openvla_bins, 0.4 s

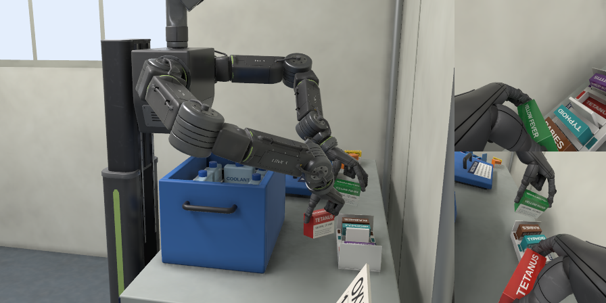R 234 166 1283, -19 88 43, 82 -10 57, 70, tips 14 -1 105, 20 82 105, 5 81 105, -8 35 47, -18 35 43. L 338 101 1422, 5 100 5, -94 3 34, 74, tips 12 4 105, 20 -84 106, 5 -81 106, -9 -36 47, -18 -35 43. Base. Camera 580, 0 -97 -23

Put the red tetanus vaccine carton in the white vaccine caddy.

159 107 130 117 181 140 174 128 128 128 128 128 128 128 128 128 128 128 128 128 128 128 128 128 128 128 128 128 188 128 128 128 128 128 128 128 128 128 128 128 128 128 128 128 128 128 128
